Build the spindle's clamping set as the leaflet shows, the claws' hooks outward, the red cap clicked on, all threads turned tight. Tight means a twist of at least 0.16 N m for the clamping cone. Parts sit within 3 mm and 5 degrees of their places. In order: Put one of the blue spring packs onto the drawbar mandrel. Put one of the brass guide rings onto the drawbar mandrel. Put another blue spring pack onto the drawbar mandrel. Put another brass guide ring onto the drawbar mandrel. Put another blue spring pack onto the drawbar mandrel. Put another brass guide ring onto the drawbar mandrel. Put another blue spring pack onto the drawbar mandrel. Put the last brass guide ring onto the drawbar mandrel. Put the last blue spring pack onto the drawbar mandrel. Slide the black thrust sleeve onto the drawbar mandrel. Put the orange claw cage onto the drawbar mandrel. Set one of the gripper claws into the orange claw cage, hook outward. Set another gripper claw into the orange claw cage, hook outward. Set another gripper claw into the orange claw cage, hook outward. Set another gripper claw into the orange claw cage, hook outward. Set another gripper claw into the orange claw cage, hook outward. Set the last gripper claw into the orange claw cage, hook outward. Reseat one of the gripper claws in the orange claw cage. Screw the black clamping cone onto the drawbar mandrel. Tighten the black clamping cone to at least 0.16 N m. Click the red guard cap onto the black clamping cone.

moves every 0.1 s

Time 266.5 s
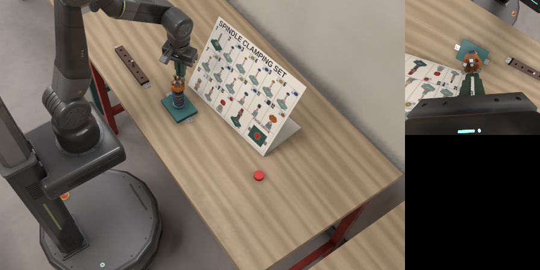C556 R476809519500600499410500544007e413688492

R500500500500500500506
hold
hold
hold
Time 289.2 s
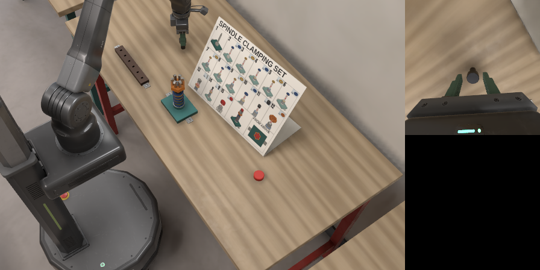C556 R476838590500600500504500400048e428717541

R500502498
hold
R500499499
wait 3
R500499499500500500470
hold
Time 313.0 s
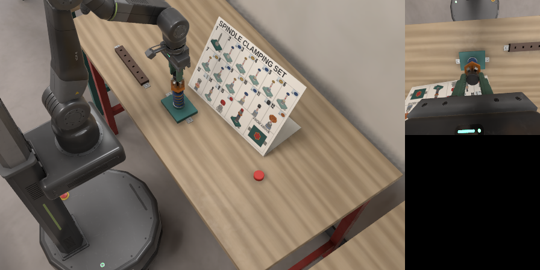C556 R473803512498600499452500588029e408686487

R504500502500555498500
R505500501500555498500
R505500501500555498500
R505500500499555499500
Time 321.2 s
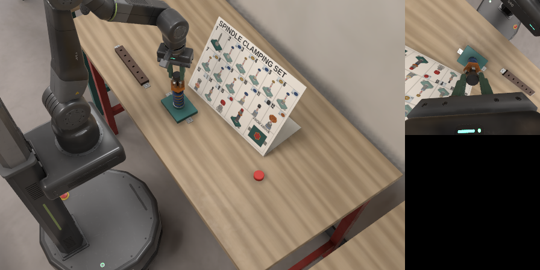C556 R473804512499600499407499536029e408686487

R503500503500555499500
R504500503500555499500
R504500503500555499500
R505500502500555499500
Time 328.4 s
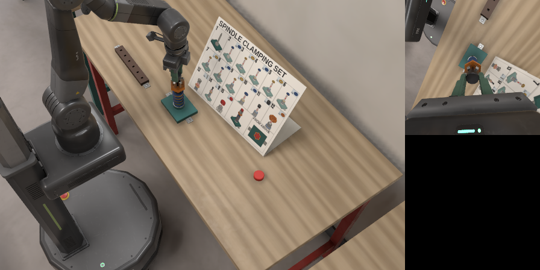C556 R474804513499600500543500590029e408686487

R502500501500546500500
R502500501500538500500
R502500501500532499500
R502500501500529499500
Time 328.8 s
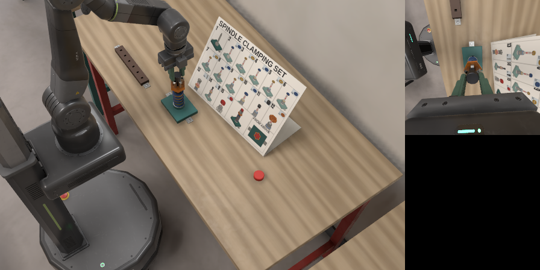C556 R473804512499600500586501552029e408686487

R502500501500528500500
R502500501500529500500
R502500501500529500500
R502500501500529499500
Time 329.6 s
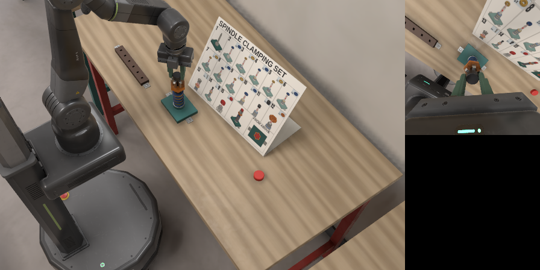C556 R473804513499600500597501474030e408686487

hold
hold
R500500500500500500500
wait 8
R500500500500500500515
hold
hold
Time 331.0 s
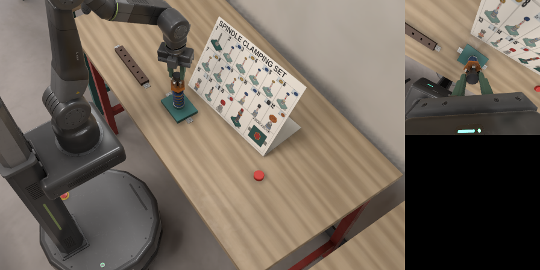C556 R473804513499600499596501470029e408686487

hold
hold
hold
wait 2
R500492499501501499500
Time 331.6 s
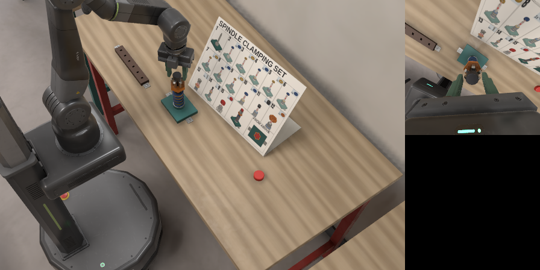C556 R473804513499600499596501470044e408686487

R503485498
R507483491500499500500
R513487482499497500500
R522495473499494500500
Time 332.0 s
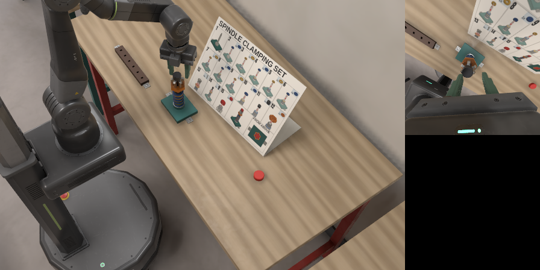C556 R477798509499600500596500472044e406685485

R529503466499491500500
R532511462499488500500
R533516461500487500500
R533519462501488500500
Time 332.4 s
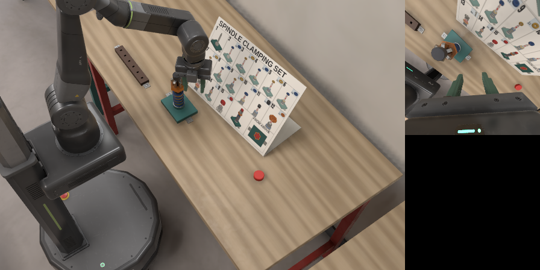C556 R490802493499600499599501488044e417688484

R533521463501488500510
R532522464501488499500
R532522464502489499500
R532522464502490499500
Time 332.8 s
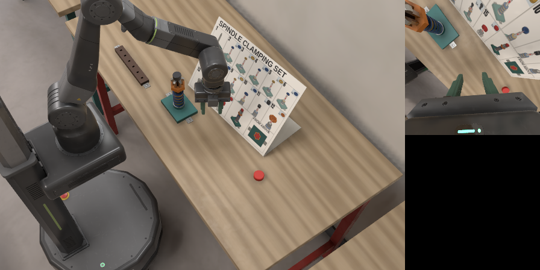C556 R504812477499600502600501505052e434694481

R532522464501490500500
R532521465501490500500
R532521465501490500500
R533520464500491499500
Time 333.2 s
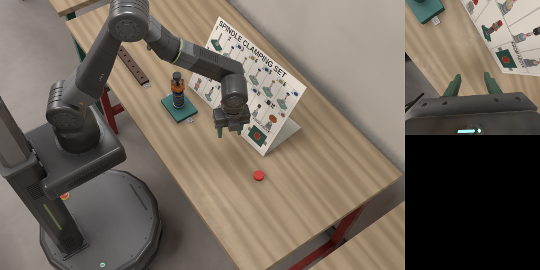C556 R519821462498600504598501520054e450703474

R533520465499492499500
R533520465498493499500
R533521467497493499500
R529519472498495499500
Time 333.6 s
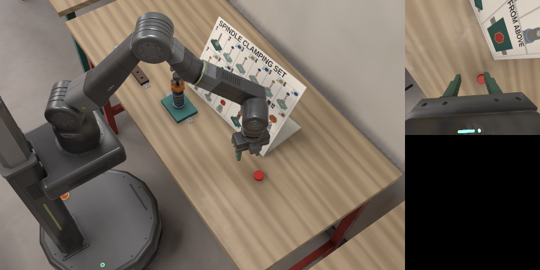C556 R534831446498600502595501531054e465715467

R523515477498497499500
R515511484
R509507490499499499500
R504503495
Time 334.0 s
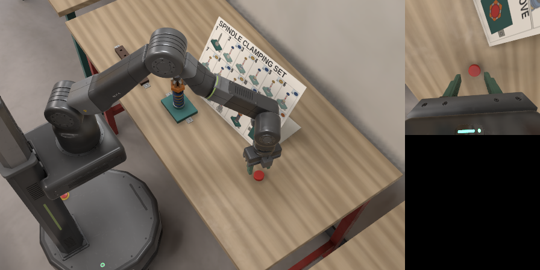C556 R542836439499600500594501534054e471723463

R501500499500500499500
hold
hold
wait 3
R498498501
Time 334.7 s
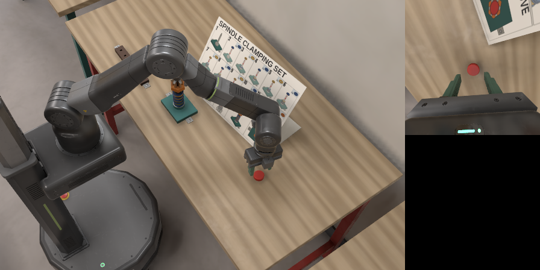C556 R542837438499600500594500534054e472724463

hold
R498499501
hold
hold
R499507501
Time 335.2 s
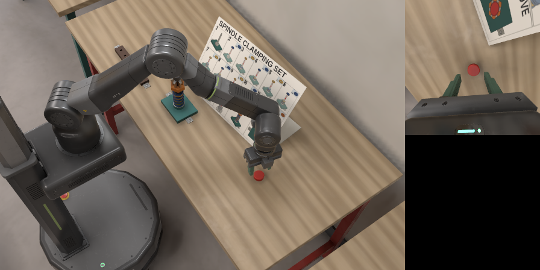C556 R542837439500600500594500534054e471723463

R500516502
R500521502
R500520502
R499515501
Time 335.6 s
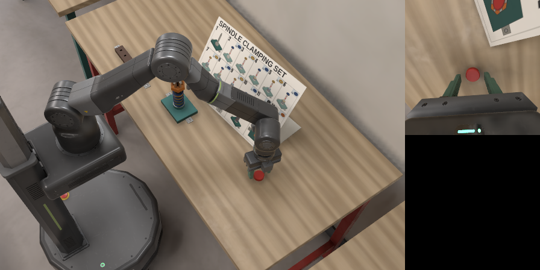C556 R543845439499600500594501534054e475728463

R499510501
R499504500
hold
hold
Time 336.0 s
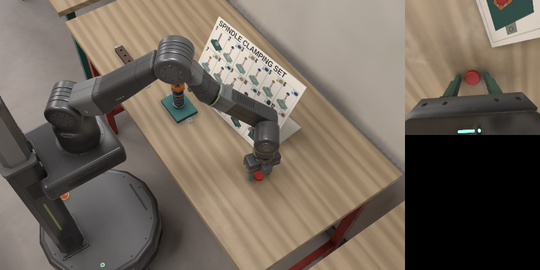C556 R543848439500600500594500534054e476729463

hold
hold
R499499500500500499466
hold
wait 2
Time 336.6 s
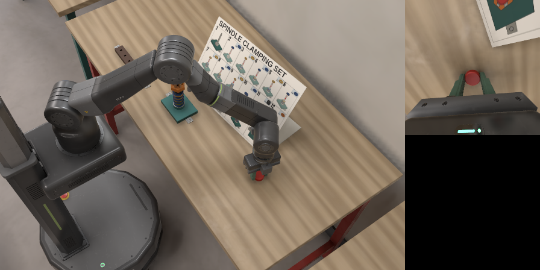C556 R543848439500600500594500534035e476729463

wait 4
R493493509
R486485519
R478476527
R472472532500499501500
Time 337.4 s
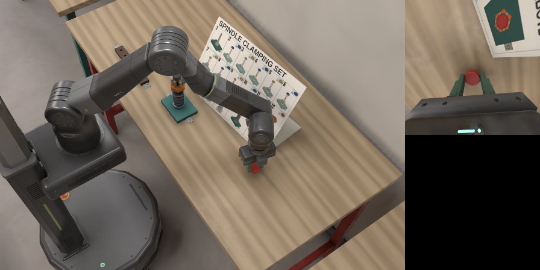C556 R538842446501600500594499534035e471722467

R468471535
R467471534
R466472533
R465472533501499500500
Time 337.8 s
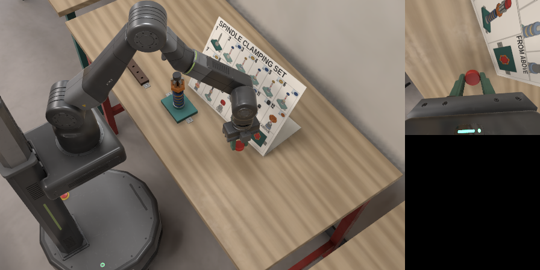C556 R524830461500600500594500535035e457708475

R464472533
R464472533
R464472533
R465472532
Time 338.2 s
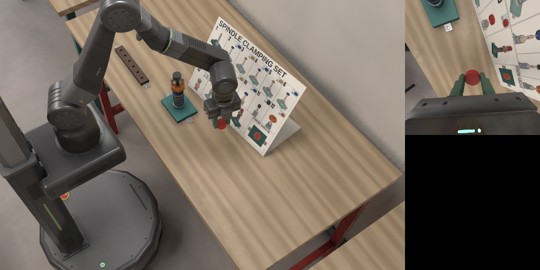C556 R509818475500600500593500536035e441697481

R465471532
R465471533
R466471533
R467472534
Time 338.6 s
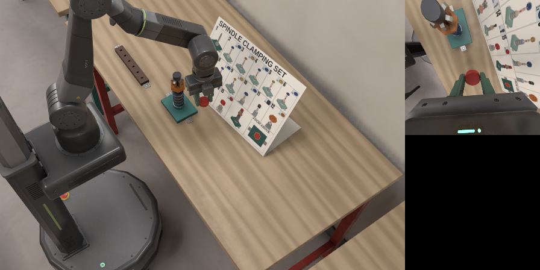C556 R494806489500600500593500536035e422689484

R467474535500501501500
R467477535
R470484532500501500500
R475491527
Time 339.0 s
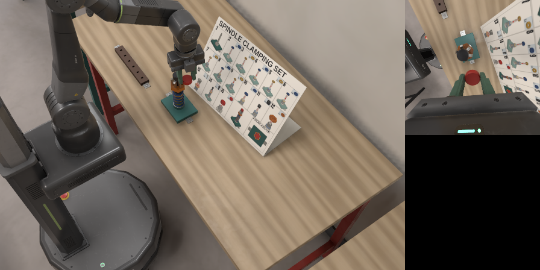C556 R481796504500600500594500535035e407685484

R482498519
R488502512
R494502506
hold
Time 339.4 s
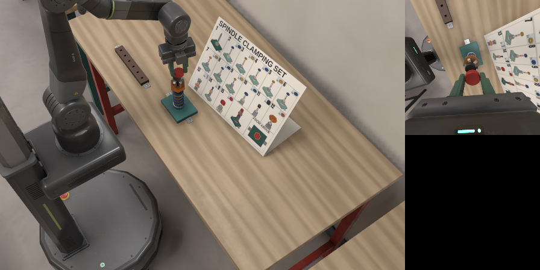C556 R475796510500600500594500535035e404685484

R499500500
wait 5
R500500499
hold
hold
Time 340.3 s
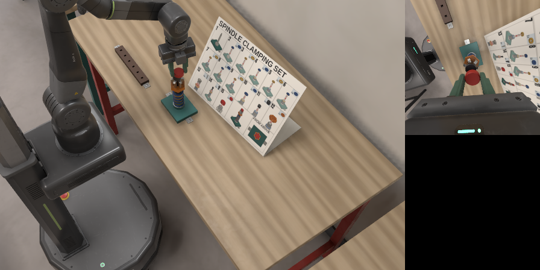C556 R475797510500600500594500535035e404685484

R500500500
hold
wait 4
R496501504
R494504507
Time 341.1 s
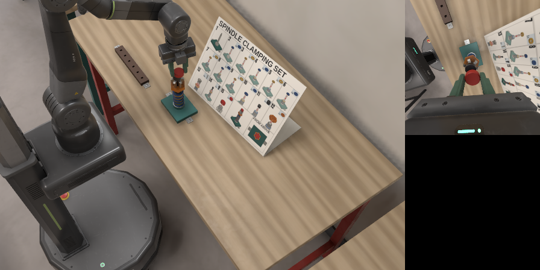C556 R475797511500600500594500535035e404685484

R494506507
R496507504
R498507501
R500506500
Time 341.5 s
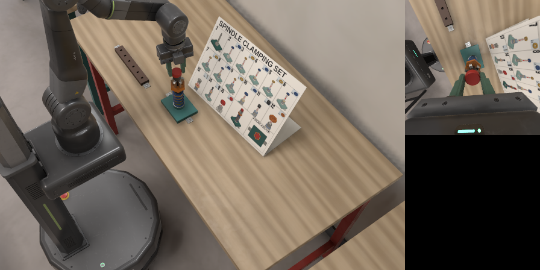C556 R473800513500600500594500535035e405685485

R500506500
R499505500
R499503500
hold
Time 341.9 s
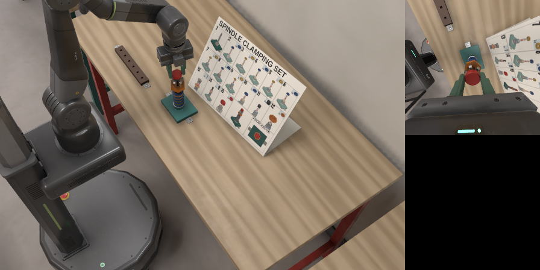C556 R473802513500600500594500535035e406685486

hold
hold
R500503500
R500505500
R499506500
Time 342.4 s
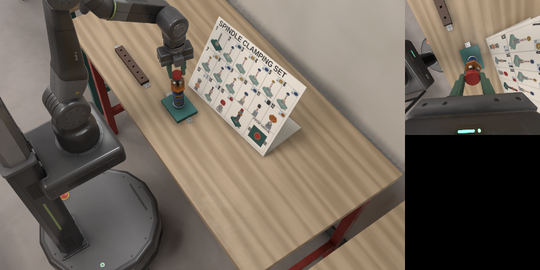C556 R473802513500600500594500535035e407686486

R499509500
R499510500
R500510500
hold
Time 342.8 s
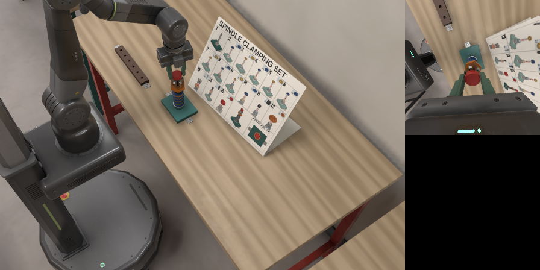C556 R473803513500600500594500535035e407686487

R500508500
hold
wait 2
R500505500
R500503500
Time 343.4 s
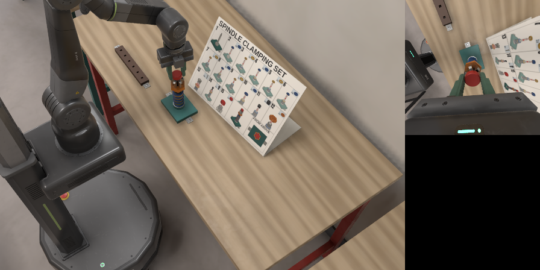C556 R473804513500600500594500535035e407686487

R500500500
R500498500
hold
hold
hold
R500499500
R500499500500500500515
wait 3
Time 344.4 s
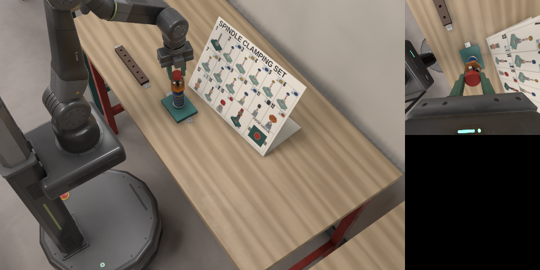C556 R473804513500600500594500534035e407686487

hold
hold
hold
R499500500
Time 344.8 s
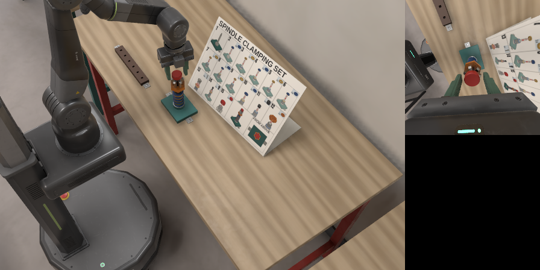C556 R473804513500600500594500535050e407686487

hold
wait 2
R499492499
R499485499
R500483497
